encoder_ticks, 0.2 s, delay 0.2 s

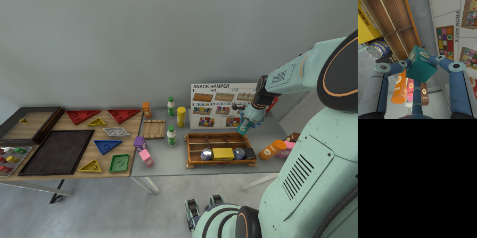R joints 27 13 112 0 44 29, 376 -212 969, 1 -9 -100, 58 -81 7, 45, tips 0 -22 145, 31 17 146, -30 17 146. Torso joints 248. Base. Camera 49 199 1490, 62 -9 -78, -14 -99 0
2351,2193,3322,2045,2554,2374,45,0,-22,145,31,17,146,-30,17,146,248,0,0,2048

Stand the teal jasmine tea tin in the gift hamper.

2227,2104,3423,2009,2563,2666,30,0,-12,141,13,9,140,-13,9,140,248,0,0,2048
